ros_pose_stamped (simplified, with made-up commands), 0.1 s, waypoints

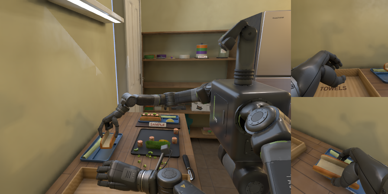R 586 -176 958, -2 44 -90, 100 4 -1, 58, tips 15 9 125, 24 82 126, 6 82 125, -10 42 58, -21 41 52. L 488 182 1002, 58 -58 -57, -79 -22 -58, 29, tips 15 -25 125, 21 -69 126, 4 -69 125, -12 -70 121, -27 -72 109. Base. Camera 334 699 1404, 6 -96 -26, -100 -5 -2
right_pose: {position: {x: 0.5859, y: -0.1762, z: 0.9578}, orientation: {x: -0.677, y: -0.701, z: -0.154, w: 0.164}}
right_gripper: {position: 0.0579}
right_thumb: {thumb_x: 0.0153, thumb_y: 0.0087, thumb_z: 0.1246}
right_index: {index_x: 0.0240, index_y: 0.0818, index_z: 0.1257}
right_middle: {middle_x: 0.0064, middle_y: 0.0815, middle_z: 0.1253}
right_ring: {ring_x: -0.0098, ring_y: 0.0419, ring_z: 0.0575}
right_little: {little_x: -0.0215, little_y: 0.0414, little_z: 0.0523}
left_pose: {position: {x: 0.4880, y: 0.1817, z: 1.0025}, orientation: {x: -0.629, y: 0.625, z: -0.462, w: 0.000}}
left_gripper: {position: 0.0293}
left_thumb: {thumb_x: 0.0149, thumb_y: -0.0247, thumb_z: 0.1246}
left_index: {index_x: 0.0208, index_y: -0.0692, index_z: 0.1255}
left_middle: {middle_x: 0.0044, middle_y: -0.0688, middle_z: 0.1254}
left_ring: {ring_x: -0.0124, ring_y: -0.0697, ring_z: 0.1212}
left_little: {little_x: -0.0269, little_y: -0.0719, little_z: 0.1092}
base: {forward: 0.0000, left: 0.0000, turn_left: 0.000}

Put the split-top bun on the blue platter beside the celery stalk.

right_pose: {position: {x: 0.5974, y: -0.1636, z: 0.9577}, orientation: {x: -0.703, y: -0.674, z: -0.160, w: 0.158}}
right_gripper: {position: 0.0433}
right_thumb: {thumb_x: 0.0153, thumb_y: 0.0145, thumb_z: 0.1244}
right_index: {index_x: 0.0239, index_y: 0.0791, index_z: 0.1256}
right_middle: {middle_x: 0.0063, middle_y: 0.0779, middle_z: 0.1252}
right_ring: {ring_x: -0.0100, ring_y: 0.0404, ring_z: 0.0587}
right_little: {little_x: -0.0211, little_y: 0.0414, little_z: 0.0523}
left_pose: {position: {x: 0.4873, y: 0.1809, z: 1.0030}, orientation: {x: -0.631, y: 0.626, z: -0.457, w: -0.001}}
left_gripper: {position: 0.0294}
left_thumb: {thumb_x: 0.0148, thumb_y: -0.0248, thumb_z: 0.1246}
left_middle: {middle_x: 0.0044, middle_y: -0.0685, middle_z: 0.1254}
left_ring: {ring_x: -0.0124, ring_y: -0.0688, ring_z: 0.1212}
left_little: {little_x: -0.0270, little_y: -0.0720, little_z: 0.1092}
base: {forward: 0.0005, left: 0.0008, turn_left: 0.000}
